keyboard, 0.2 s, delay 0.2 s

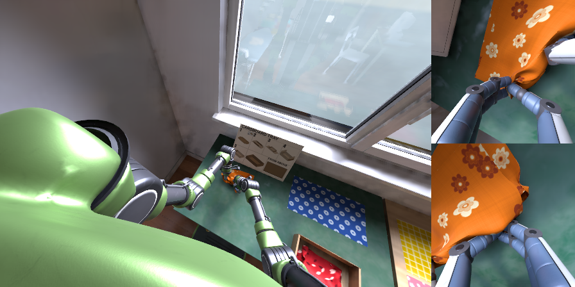R 151 993 302, 1 100 -1, 50 -1 -87, 0, tips 0 -10 142, 12 -3 144, -12 -3 143. L 69 962 401, 1 99 17, -5 17 -98, 0, tips 0 16 142, 12 5 144, -12 3 143. Base. Camera 1010, 0 83 56, 100 0 0

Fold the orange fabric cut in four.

R> d5 r2 s17 q4 thumb 0 0 1 L> f1 s2 k1
